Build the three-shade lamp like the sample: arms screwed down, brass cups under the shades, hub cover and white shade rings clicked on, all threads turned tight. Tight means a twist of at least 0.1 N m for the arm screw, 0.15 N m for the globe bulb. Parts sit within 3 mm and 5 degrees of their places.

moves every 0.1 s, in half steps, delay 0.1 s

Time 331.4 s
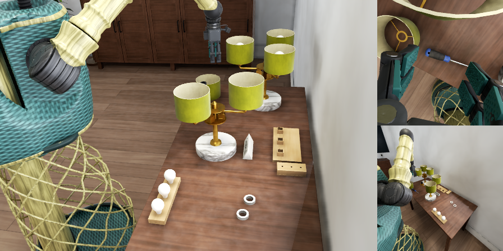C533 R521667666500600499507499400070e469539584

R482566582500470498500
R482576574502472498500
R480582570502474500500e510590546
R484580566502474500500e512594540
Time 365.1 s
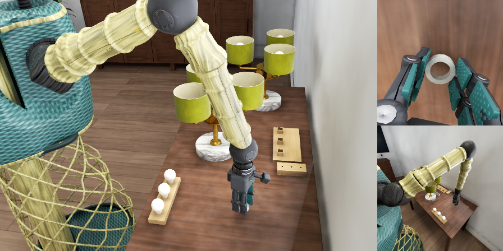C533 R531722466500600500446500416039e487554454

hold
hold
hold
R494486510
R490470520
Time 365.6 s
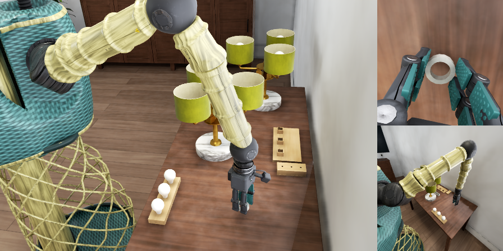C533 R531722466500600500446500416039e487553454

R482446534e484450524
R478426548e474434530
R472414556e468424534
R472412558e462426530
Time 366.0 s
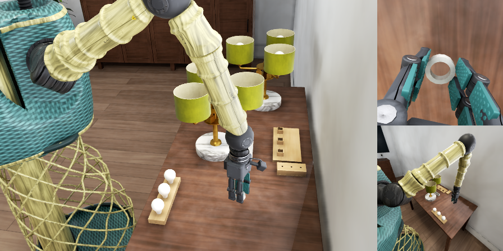C533 R528712473500600500446500416039e483543459

R474412556e456428528
R474416556e452430526
R472414556e448432522
R472412558e446434520
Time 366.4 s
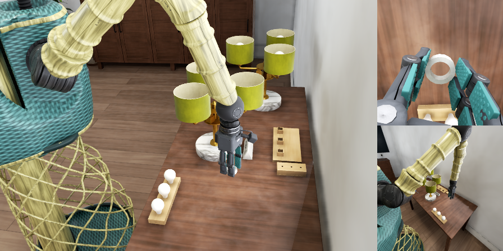C533 R522693485500600500446500416039e474526467

R474412558e442438518
R474414558e440444516
R474414556e438446512
R474414556e436448510
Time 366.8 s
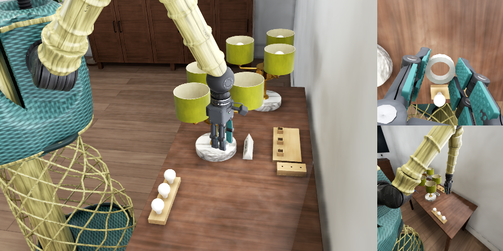C533 R517674497500600500446500416039e462512472

R474414558e436454508
R474414558e434458508
R474414558e434460508
R474420558e438466508
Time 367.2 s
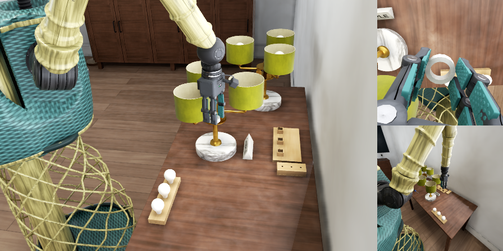C533 R511655509500600500446500416039e447501475

R472432564e448468518
R468446570500500500500e456464552
R464468578e470468570
R462488586e488480566
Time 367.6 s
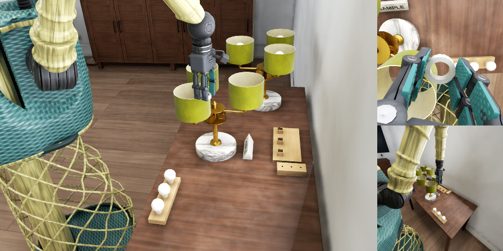C533 R504640522500600499446500416039e435493482

R464510580e504490558
R468522566e514498550
R480522544
R488518524
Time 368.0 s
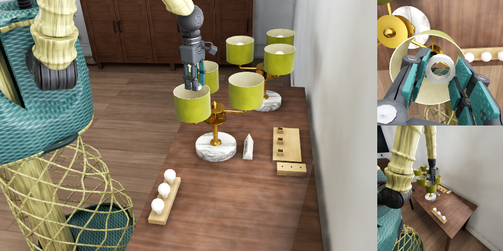C533 R496641539500600499446499416039e434489496

R496510510
hold
hold
hold
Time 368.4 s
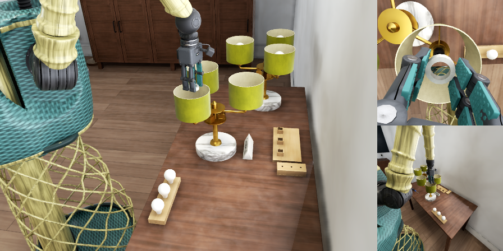C533 R495643542500600500446500416039e436490499

R496512502
R494526504
R494546504502500504500
R496558504504500508500
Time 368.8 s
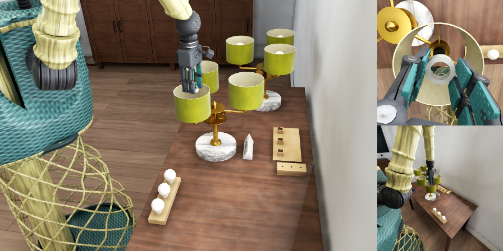C533 R494646543500600500446500416039e438491501

R500564502510500514500
R502558498512500518500e582556438
R502544496510502516500
R502526498508500510500
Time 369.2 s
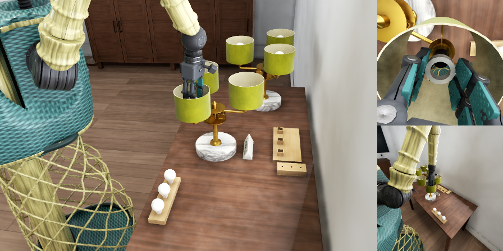C533 R494659543490599505446499416039e454500496

R500510502504500504500
hold
hold
hold
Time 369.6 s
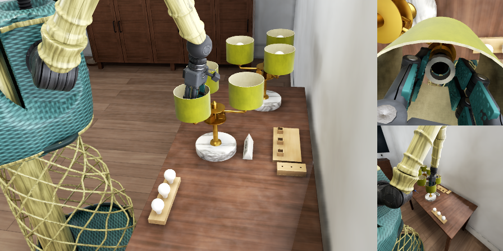C533 R494662543486599509446500416039e459504490

R500506500
R500508502500500502500
R498506502
R496502502
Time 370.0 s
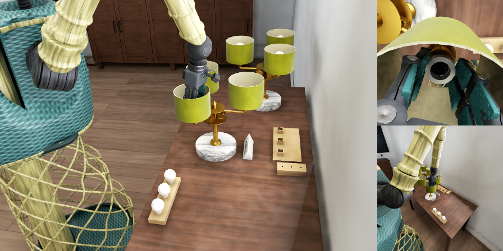C533 R494663543485598509446499416039e460505491

R494502502
R496502504500498498500
R496502504496498492500
R496504502490500484500
